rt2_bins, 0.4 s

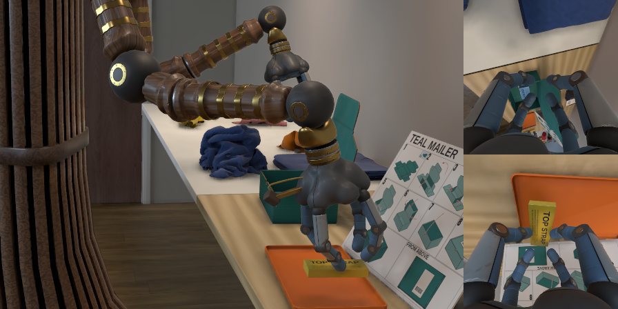R 698 -599 892, 30 8 -95, 46 86 22, 50, tips 0 -36 178, 36 3 177, 0 33 176, -33 0 177. L 581 210 1022, 32 -19 -93, 57 82 2, 40, tips 0 30 179, 30 0 178, 0 -30 178, -29 0 179. Base. Camera 615 -1854 1323, -10 97 -20, 99 11 3

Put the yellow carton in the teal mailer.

0 128 130 130 128 128 128 192 128 128 128 128 128 128 128 128 128 128 128 128 128 128 128 128 128 128 203 128 128 128 128 128 128 128 128 128 128 128 128 128 128 128
